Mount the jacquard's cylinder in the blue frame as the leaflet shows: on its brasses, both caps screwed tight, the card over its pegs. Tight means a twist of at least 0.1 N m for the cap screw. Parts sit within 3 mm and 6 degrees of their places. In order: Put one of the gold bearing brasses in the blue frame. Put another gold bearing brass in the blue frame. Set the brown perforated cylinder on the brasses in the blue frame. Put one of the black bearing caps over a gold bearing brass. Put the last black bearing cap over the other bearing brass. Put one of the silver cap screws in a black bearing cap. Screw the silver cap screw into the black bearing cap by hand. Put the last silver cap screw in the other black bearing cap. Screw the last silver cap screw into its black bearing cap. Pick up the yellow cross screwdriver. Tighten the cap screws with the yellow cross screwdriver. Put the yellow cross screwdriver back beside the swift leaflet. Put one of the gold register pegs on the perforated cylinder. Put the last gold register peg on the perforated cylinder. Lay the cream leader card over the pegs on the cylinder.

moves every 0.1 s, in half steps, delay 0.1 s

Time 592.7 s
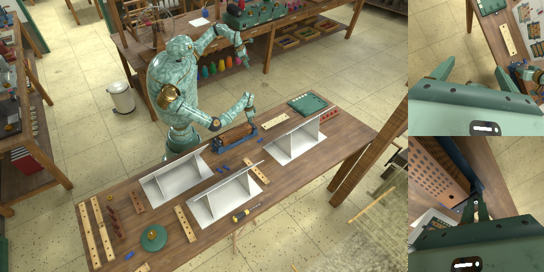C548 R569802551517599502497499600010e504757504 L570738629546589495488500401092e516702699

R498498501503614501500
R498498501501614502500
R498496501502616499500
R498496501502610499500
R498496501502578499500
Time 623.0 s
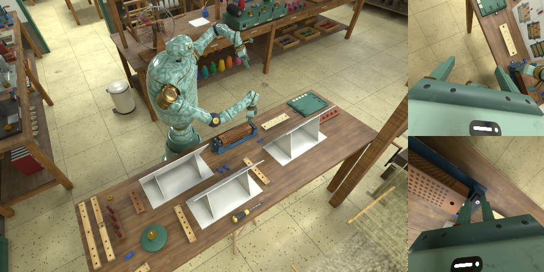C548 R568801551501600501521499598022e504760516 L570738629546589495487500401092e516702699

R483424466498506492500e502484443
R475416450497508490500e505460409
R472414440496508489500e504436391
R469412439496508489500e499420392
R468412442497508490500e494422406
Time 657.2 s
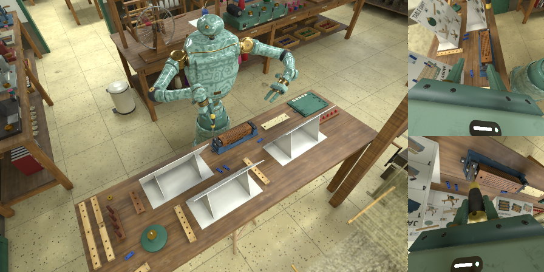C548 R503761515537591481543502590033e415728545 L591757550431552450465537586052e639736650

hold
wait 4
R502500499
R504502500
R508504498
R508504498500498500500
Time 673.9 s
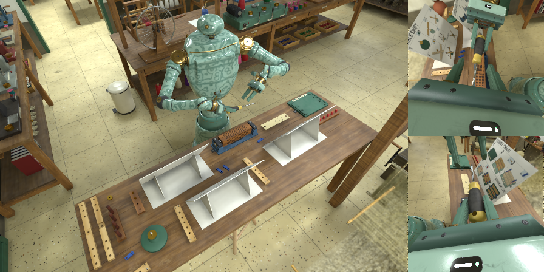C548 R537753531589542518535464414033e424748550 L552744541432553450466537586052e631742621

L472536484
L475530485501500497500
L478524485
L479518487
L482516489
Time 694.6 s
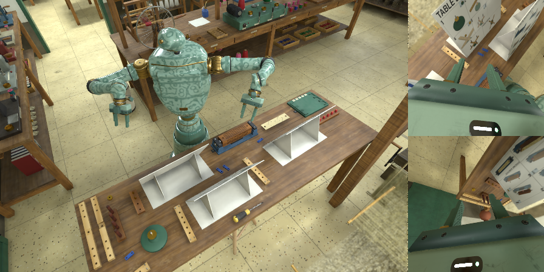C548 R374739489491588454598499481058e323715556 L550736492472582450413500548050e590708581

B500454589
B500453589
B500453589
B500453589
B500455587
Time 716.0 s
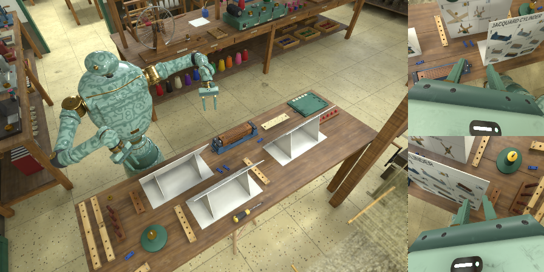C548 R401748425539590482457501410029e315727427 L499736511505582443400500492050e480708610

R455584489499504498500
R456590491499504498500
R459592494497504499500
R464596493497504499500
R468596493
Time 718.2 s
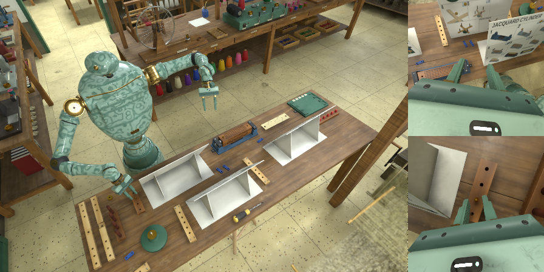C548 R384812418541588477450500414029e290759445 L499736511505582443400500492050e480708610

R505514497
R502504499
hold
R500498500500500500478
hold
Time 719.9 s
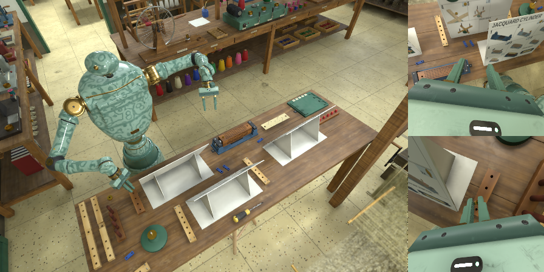C548 R384795422544588481462499407011e289752441 L499736511505582443400500492050e480708610

R492418553503470501500
R491432556503474501500
R494454545500482500500
R497472530500488500500
R497488515
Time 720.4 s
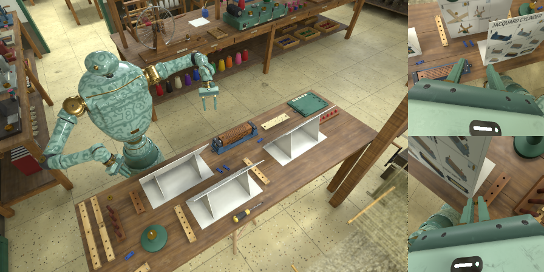C548 R383778434546588491483499402011e286744438 L499736511505582443400500492050e480708610

hold
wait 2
B500501500
B500504500
B501508501
B502513501
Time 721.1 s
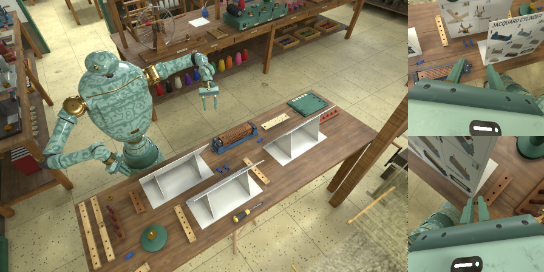C548 R383777436547588493484500401011e287743438 L500736511505582443400501492050e480708611

B503519502
B503524503
B503528504
B504532504
B505536504
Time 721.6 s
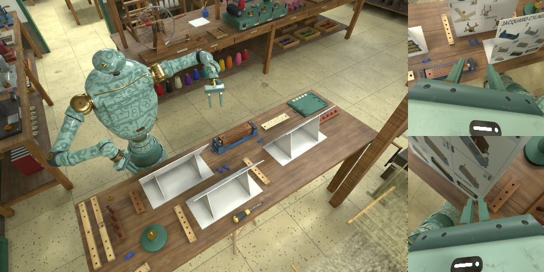C548 R393777441547588493485500401011e297744442 L509736518506582443400500491050e489708617

B505540504
B505544505
R501498502 B506548506
B506551506
B507554506
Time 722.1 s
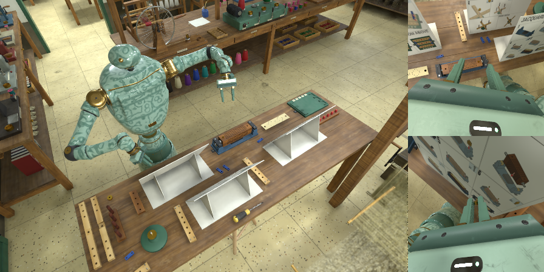C548 R414777452547588494487500401011e318744451 L529736530507582443401500489050e507708629

B507557506
B507559507
B507562507
B508563508
B508564508
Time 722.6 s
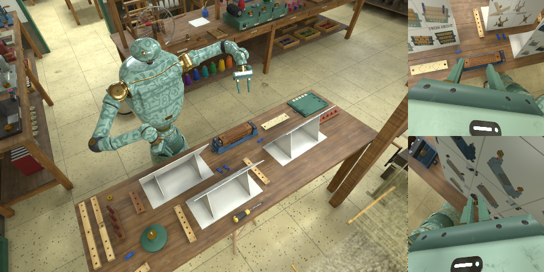C548 R443777467547588495489500401011e347744464 L556736549508582443401501487050e531708647

B508565508
B508567507
B508567508
B508567508
B508566508
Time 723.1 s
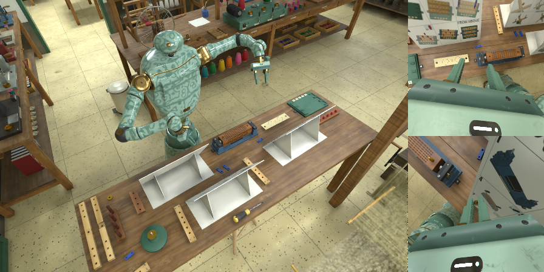C548 R476777486547588496492500400011e379744481 L586736571510582443401500484050e559708668

B508566507
B508566507
B508564508
B507561508
B507559507
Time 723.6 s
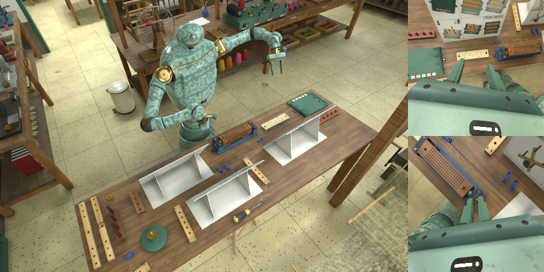C548 R508777506547588497495500400011e412744497 L616736594511582444402500481050e586708690

B507557506
B507555506
B506552506
B506549506
B506544505
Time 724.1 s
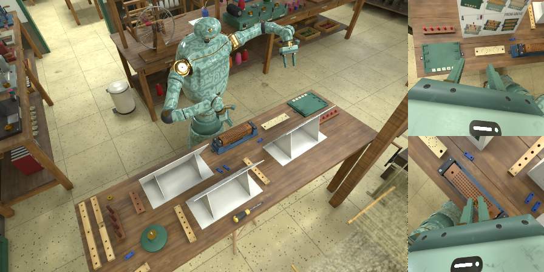C548 R535777523547588498497500400011e439744513 L641736614512582444402500479050e609708709

B505540505
B504537504
B504533504
B504529503
B503524503
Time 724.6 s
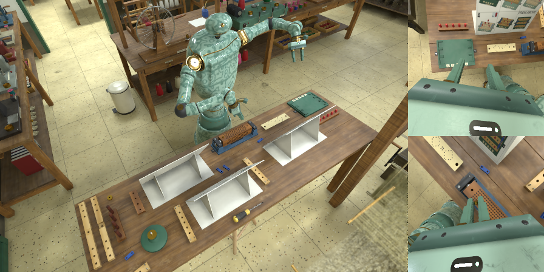C548 R554777536547588499499500400011e458744524 L658736628513582444403500477050e624708723

B502519502
B502514502
B501509501
B501505501
hold
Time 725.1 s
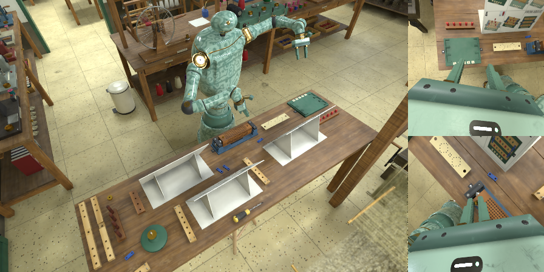C548 R562777542547588500499500400011e466743529 L666736635514582444403500477050e631708730

hold
hold
hold
R494522497
R487546494500498500500
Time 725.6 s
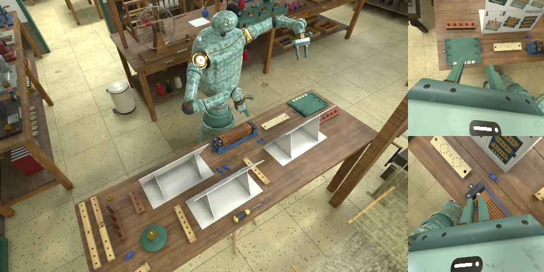C548 R562777542547588500499500400011e467744529 L666736635514582444403500476050e631708730

R482562492
R483560491500498500500
R487546494
R492528498
R496514500
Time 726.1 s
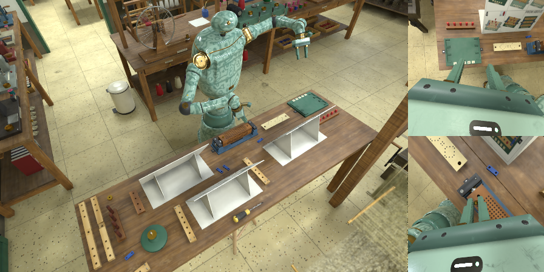C548 R559790540547588501501500400011e462748533 L666736635514582444403500476050e631708730

hold
hold
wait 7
R501498502
hold
hold
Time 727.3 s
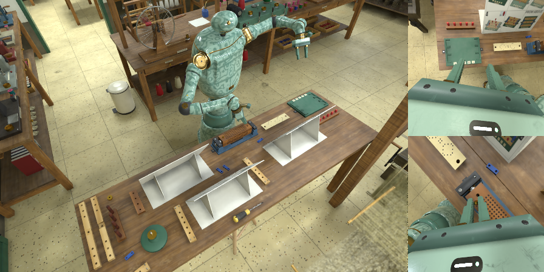C548 R559792540547588500501500400011e461748533 L666736635514582444403500476050e631708730

hold
R502500499
R506500499
R508502498501500502500
R510502497
R510502497
R509502499
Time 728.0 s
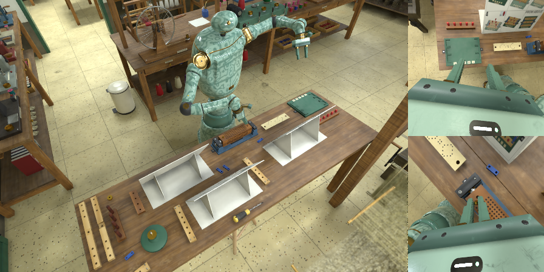C548 R561792540546589501501501400011e463749533 L666736635514582444403500476050e631708730

R509502499
R510502497
R508504498
R506506499
R503508501501502502500
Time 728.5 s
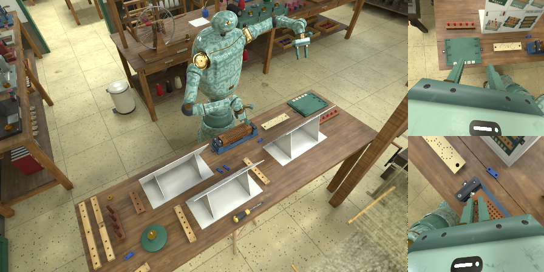C548 R563793539546589501501501400011e466750533 L666736635514582444403500476050e631708730

R500510500
R498510501500500500500
R498510501
R499510503
R501510502
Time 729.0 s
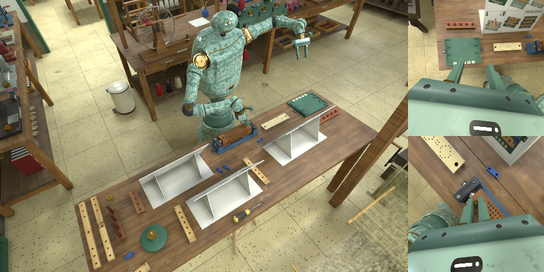C548 R563796539546589501500501400011e466751533 L666736635514582444403500476050e631708730

R500510500
R500510500
R500508500
R500500500
hold
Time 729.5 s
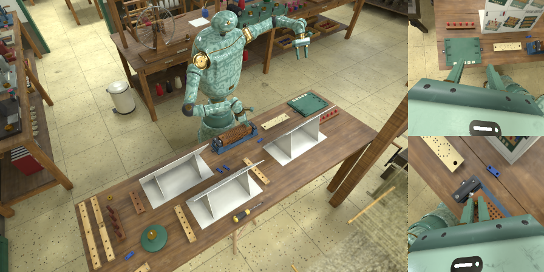C548 R564798539546589501500501400011e466752534 L666736635514582444403500476050e631708730

hold
hold
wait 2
R501500502500500500510
hold
R500498500
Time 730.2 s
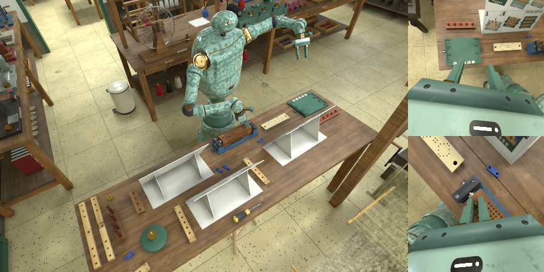C548 R564798539546589501500501400021e466752534 L666736635514582444403500476050e631708730

R498480497501504502500
R500458493502510503500
R522452478502532511500
R547460461505558520500
R566468459508572525500
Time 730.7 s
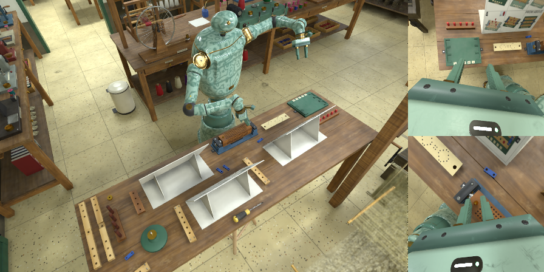C548 R565791537543590498490502401021e470750532 L666736635514582444403501476050e631708730

R572472469509576527513
R575478493515578521500
R578484515522578515517
R582492533527578510500
R584498541527578507511
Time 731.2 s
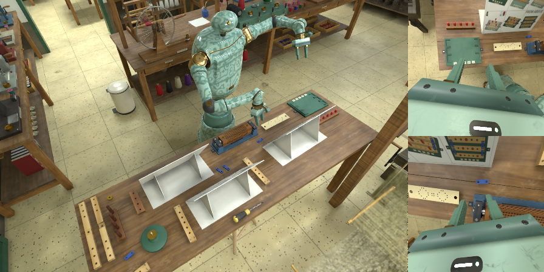C548 R583785533519598491430507429045e502744531 L666736635514582444403501476050e631708730

R586500547526576505500
R584498548526576505511
R586498547527576507500
R586498547529578506512
R574502547528576504500
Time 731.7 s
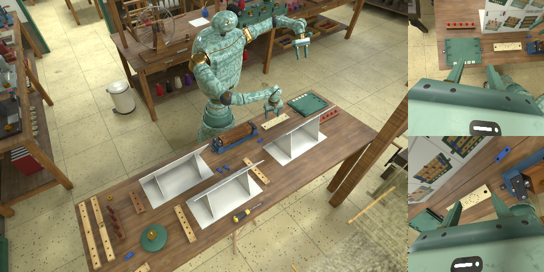C548 R606785544510599507401510492067e528738542 L666736635514582444403501476050e631708730

R558508547526578505503
R535516544527578498500
R515522542524576490500
R491530536521572485500
R475532533518568483500
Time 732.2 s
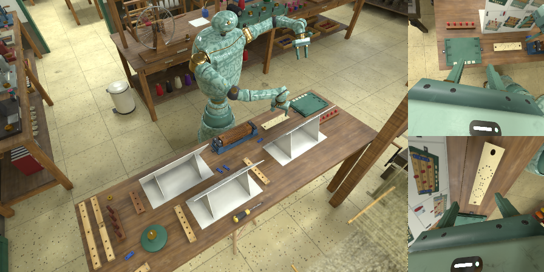C548 R619788556519595523419502559082e536739549 L666736635514582444403500476050e631708730

R470526524514552485500
R475518517510532489500
R484510509507516496500
hold
hold
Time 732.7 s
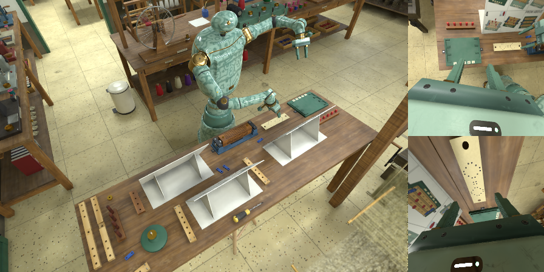C548 R613794561537590522449500586082e520750543 L666736635514582444403500476050e631708730

R500500500500500500500
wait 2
R505526504
R514554508
R520576511
R521582513499502498500
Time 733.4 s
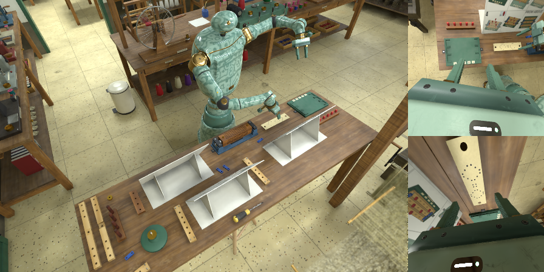C548 R614799562537590522449500586082e522752545 L666736635514582444403500476050e631708730

R519570512
R514550508
R510534506
R507524505
R504512502
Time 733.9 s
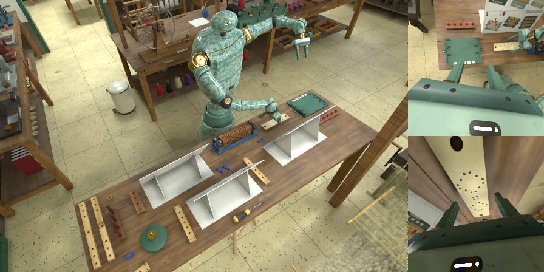C548 R619815565538590522450500587082e526757554 L666736635514582444403500476050e631708730

hold
R500500500
R500500500500500500471
hold
hold
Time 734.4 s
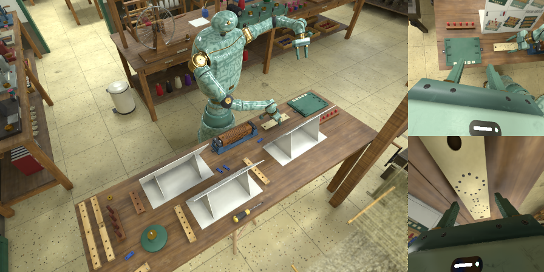C548 R620817565538590522450500587068e527758555 L666736635514582444403500476050e631708730

hold
hold
R498498501500500500495
hold
hold
R500500500
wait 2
R496472498
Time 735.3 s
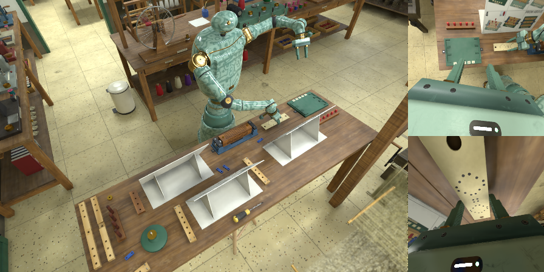C548 R620817565538590522450500587057e527758555 L666736635514582444403500476050e631708730

R487446494
R470424485
R451416475
R436416470
R429420465
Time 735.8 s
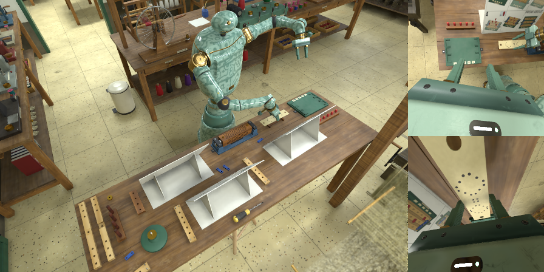C548 R614803562539590521450501587057e520755547 L666736635514582444403500476050e631708730

R419434460
R408450457
R401472453
R398488453
R397496451
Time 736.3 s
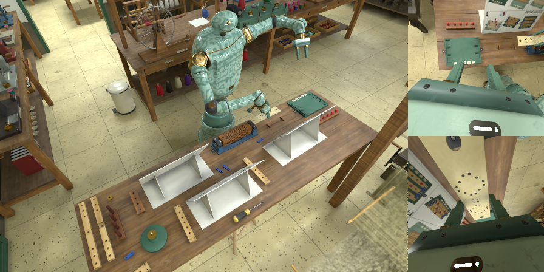C548 R593788552539590521450501587057e500749533 L666736635514582444403500477050e631708730

R395498450
R395500450503498501500
R395500450
R394500449
R396500449
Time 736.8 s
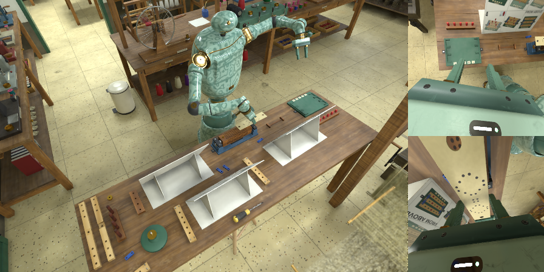C548 R566788539539590522449501586057e473745529 L666736635514582444403500477050e631708730

R401506453
R410510457
R436516470
R464520482
R487514494
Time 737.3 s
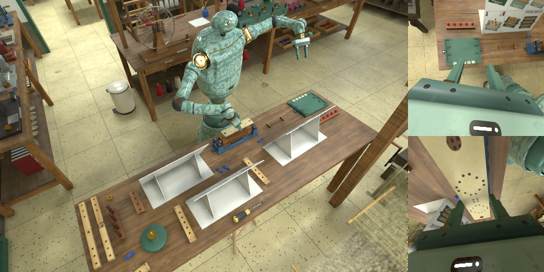C548 R543790528538590522449501586057e452737531 L666736635514582444403500477050e631708730

R496504498
hold
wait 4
R498502501
R498506504498500501500
R498508504
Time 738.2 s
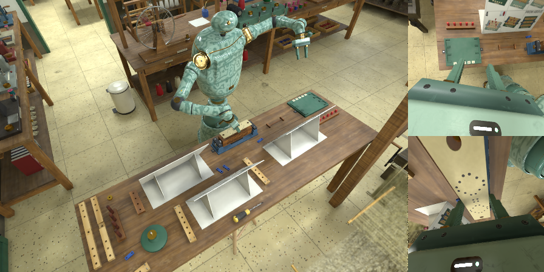C548 R542792527538590522449500586057e451737532 L666736635514582444403500476050e631708730

R498508504
R498510504
R498510501497500499500
R500510500
R500510500
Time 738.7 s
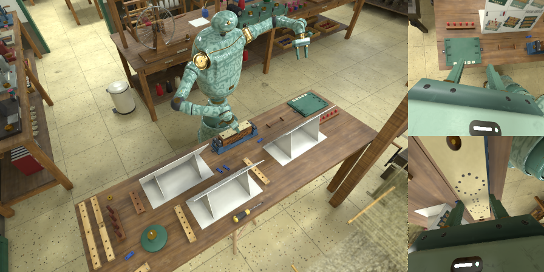C548 R541795527538590521449501586057e450738532 L666736635514582444403500476050e631708730

R498512501
R498510501
R500510500
R500510500
R500510500
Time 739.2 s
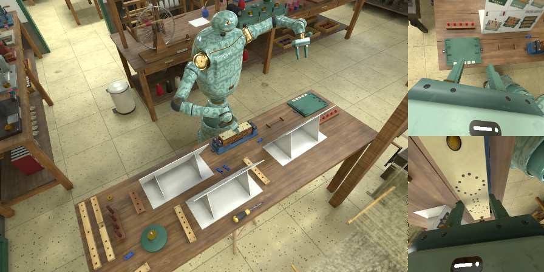C548 R541797527538590520449502586057e451739533 L666736635514582444403500476050e631708730

R498510501
R498508501
R498498501
hold
hold
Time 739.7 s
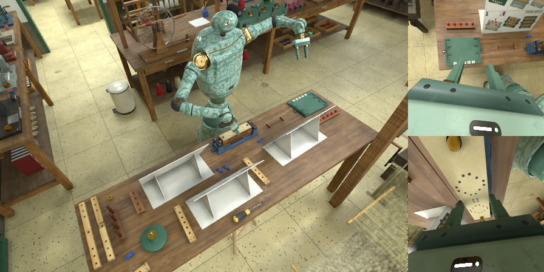C548 R541799527538590520449503586057e450740533 L666736635514582444403500476050e631708730

hold
hold
hold
R500500500
R500500500500500500515
hold
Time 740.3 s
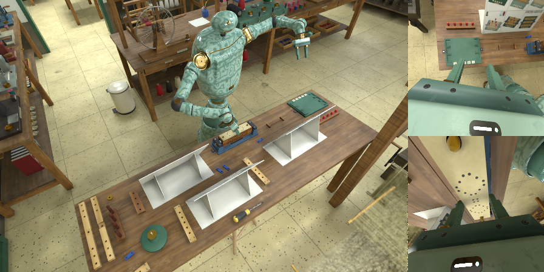C548 R541799527538590520449502586057e451740533 L666736635514582444403500476050e631708730

hold
hold
R496486500
R488462495
R477434488
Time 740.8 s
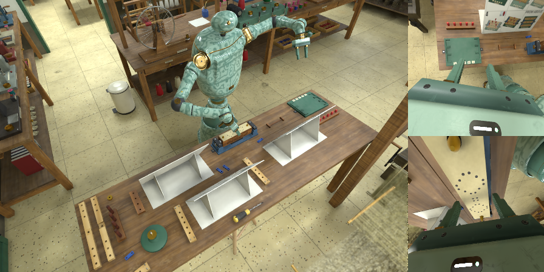C548 R541798527538590520449502586072e450739533 L666736635514582444403500476050e631708730

R465414479
R458406476
R461406477502500499500
R469420483
R481442490
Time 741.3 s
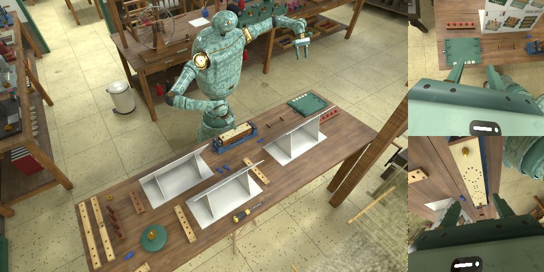C548 R533777523538590520449502586072e443727533 L666736635514582444403500476050e631708730

R491466496
R496484498
hold
hold
hold
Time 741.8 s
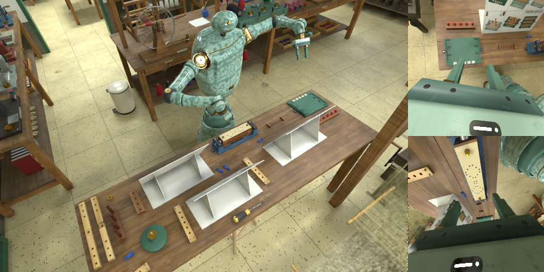C548 R530769521538590520449502586072e440723534 L666736635514582444403500476050e631708730

hold
hold
hold
hold
hold
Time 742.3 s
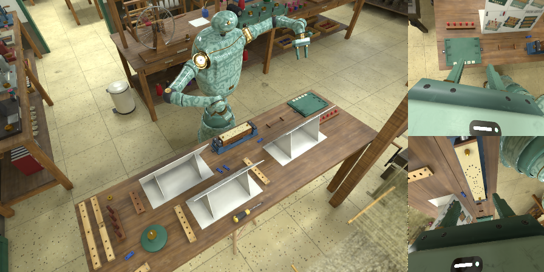C548 R530769521538590521449502586072e440723533 L666736635514582444403500476050e631708730

hold
